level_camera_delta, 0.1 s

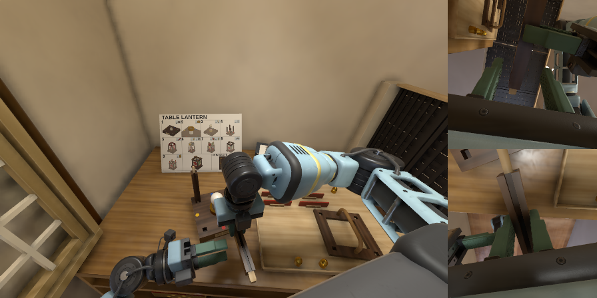R 36 442 249, 1 100 1, 97 -1 23, 21. L -4 447 197, 97 0 23, 0 -100 0, 52. Base. Camera 1454, 0 57 82, 100 0 0

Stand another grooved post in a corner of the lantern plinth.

R493500499500500500479 L500500500 B500500500
